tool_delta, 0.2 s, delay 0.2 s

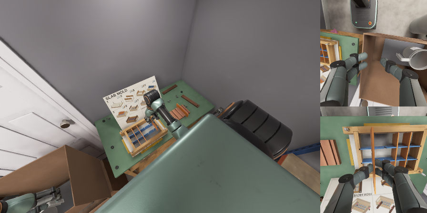R -62 674 380, -7 100 -5, -80 -9 -59, 0, tips 0 -7 145, 12 8 147, -12 8 147. L -419 546 -50, 10 99 8, -76 13 -64, 28, tips 0 23 145, 12 -22 146, -12 -22 146. Base. Camera 1687, 0 80 60, 100 0 0

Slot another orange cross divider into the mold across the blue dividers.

R498549538500500499500t500515492i500489495m500488495 L500501500500500500499t500500500i500500500m500500500 B500500500
